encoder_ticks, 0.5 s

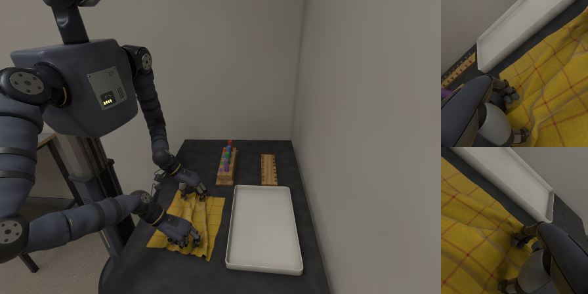R joints 36 47 -94 110 -4 -56 85, 387 -152 15, 0 0 -100, 98 20 0, 62, tips 15 6 125, 23 82 125, 6 85 125, -10 41 60, -22 40 54. L joints -8 17 -53 109 -31 -76 70, 326 60 15, 1 0 -100, -98 -20 -1, 50, tips 15 -15 124, 23 -79 126, 6 -79 125, -10 -41 61, -22 -40 55. Torso joints 823. Camera 714 -588 685, -31 81 -50, 95 32 -7
2458,2586,981,3299,1998,1414,3019,62,15,6,125,23,82,125,6,85,125,-10,41,60,-22,40,54,1961,2241,1446,3288,1696,1179,2846,50,15,-15,124,23,-79,126,6,-79,125,-10,-41,61,-22,-40,55,823

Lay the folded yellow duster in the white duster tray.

2457,2585,981,3295,1993,1417,3021,41,16,15,125,23,79,125,6,81,125,-10,42,59,-22,41,53,1974,2244,1448,3308,1712,1157,2832,41,15,-17,124,24,-76,126,6,-77,125,-10,-41,63,-21,-39,57,823
